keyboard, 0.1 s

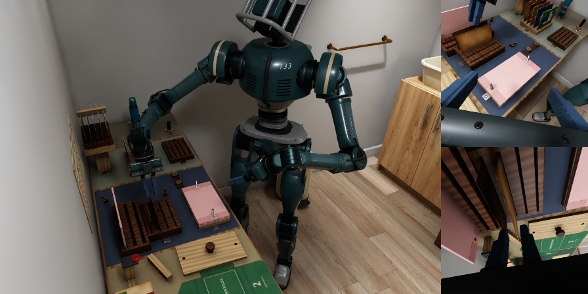R -254 834 975, 17 89 -43, 93 0 37, 19. L 63 758 986, -73 57 38, 50 7 86, 110. Base. Camera 980, 0 55 84, 100 1 0

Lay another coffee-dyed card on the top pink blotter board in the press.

R> f8
